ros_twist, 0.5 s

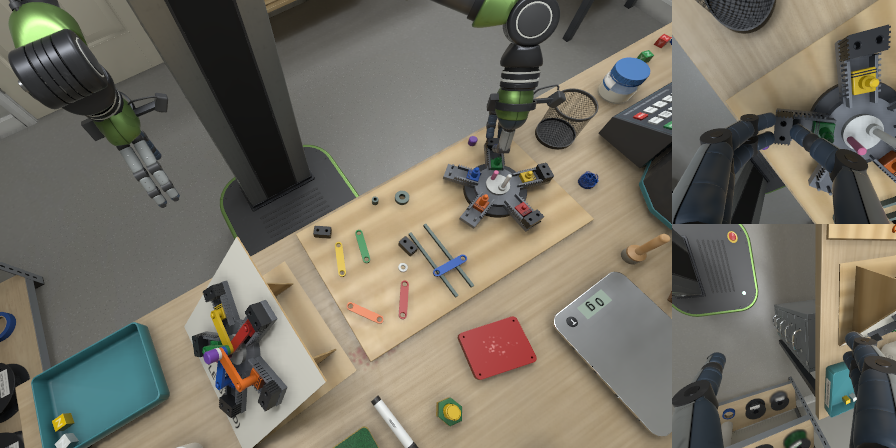R 191 -221 164, 29 0 -96, 96 0 29, 126, tips 0 -75 146, 12 74 147, -12 74 147. L 412 397 56, 0 8 -100, 81 -59 -5, 15, tips 0 15 145, 12 -17 147, -12 -17 146. Base. Camera 685 -86 697, -40 15 -90, 50 86 -8

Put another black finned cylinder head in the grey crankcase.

right_twist: {linear: {x: 0.000, y: 0.000, z: 0.000}, angular: {x: 0.00, y: 0.00, z: 0.00}}
right_gripper: {position: 0.126}
right_thumb: {thumb_x: 0.000, thumb_y: 0.000, thumb_z: 0.000}
right_index: {index_x: 0.000, index_y: 0.000, index_z: 0.000}
right_middle: {middle_x: 0.000, middle_y: 0.000, middle_z: 0.000}
left_twist: {linear: {x: 0.000, y: 0.000, z: 0.000}, angular: {x: 0.00, y: 0.00, z: 0.00}}
left_gripper: {position: 0.024}
left_thumb: {thumb_x: 0.000, thumb_y: 0.016, thumb_z: 0.002}
left_index: {index_x: 0.000, index_y: -0.017, index_z: 0.003}
left_middle: {middle_x: 0.000, middle_y: -0.015, middle_z: 0.002}
cmd_vel: {linear: {x: 0.000, y: 0.000}, angular: {z: 0.000}}
